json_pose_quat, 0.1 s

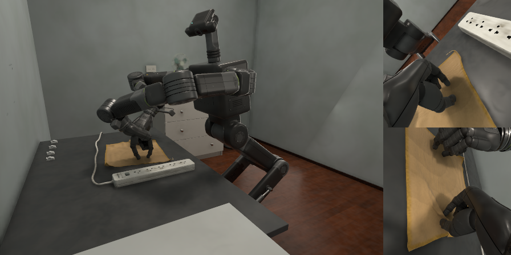R 419 -73 765, 23 -21 -95, 70 71 1, 0, tips 15 36 124, 16 58 125, 6 44 74, -10 40 65, -22 39 58. L 453 108 766, -5 -4 -100, 98 -17 -4, 11, tips 15 -28 124, 15 -65 125, 6 -44 74, -10 -40 66, -22 -39 60. Camera 676 952 1118, -45 -85 -26, -89 46 0
{"right": {"position": [0.419, -0.073, 0.765], "rotation": [0.150, 0.375, 0.913, -0.054], "gripper": 0.000, "thumb": [0.015, 0.036, 0.124], "index": [0.016, 0.058, 0.125], "middle": [0.006, 0.044, 0.074], "ring": [-0.010, 0.040, 0.065], "little": [-0.022, 0.039, 0.058]}, "left": {"position": [0.453, 0.108, 0.766], "rotation": [0.002, 0.765, 0.643, -0.033], "gripper": 0.011, "thumb": [0.015, -0.028, 0.124], "index": [0.015, -0.065, 0.125], "middle": [0.006, -0.044, 0.074], "ring": [-0.010, -0.040, 0.066], "little": [-0.022, -0.039, 0.060]}}

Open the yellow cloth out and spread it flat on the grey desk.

{"right": {"position": [0.420, -0.073, 0.763], "rotation": [0.149, 0.376, 0.913, -0.055], "gripper": 0.002, "thumb": [0.015, 0.034, 0.124], "index": [0.016, 0.059, 0.125], "little": [-0.021, 0.039, 0.058]}, "left": {"position": [0.456, 0.131, 0.766], "rotation": [0.002, 0.765, 0.643, -0.032], "middle": [0.006, -0.044, 0.075], "ring": [-0.010, -0.041, 0.066], "little": [-0.021, -0.039, 0.060]}}
